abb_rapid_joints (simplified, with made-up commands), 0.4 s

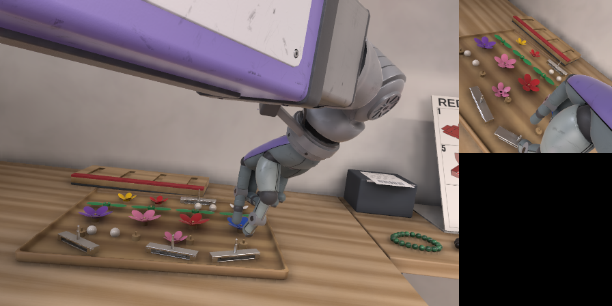R joints 29 84 54 40 -80 -63, 569 -145 61, -14 22 -97, 84 55 0, 9, tips 15 28 122, 15 67 123, 6 37 87, -9 31 78, -18 32 70. Torso joints 627. Base. Camera 107 -205 225, 97 18 -16, 20 -98 9
MoveAbsJ [29.5,84.0,53.7,39.6,-80.0,-63.3], v10, fine, tool0;
g_MoveTo 9.0;
Set_thumb [15.2,27.6,122.0];
Set_index [15.4,66.6,122.6];
Set_middle [6.2,36.7,87.0];
Set_ring [-8.9,31.1,78.3];
Set_little [-18.5,32.1,70.4];
Set_torso [627.3];
Set_base [0.0,0.0,0.0];

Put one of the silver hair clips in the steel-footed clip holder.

MoveAbsJ [29.0,82.3,51.4,39.8,-78.4,-64.0], v50, fine, tool0;
g_MoveTo 8.6;
Set_thumb [15.3,27.8,122.0];
Set_index [15.4,66.8,122.6];
Set_middle [6.1,36.7,87.0];
Set_ring [-8.9,30.9,77.7];
Set_little [-18.1,32.5,71.3];
Set_base [0.0,-0.2,0.0];
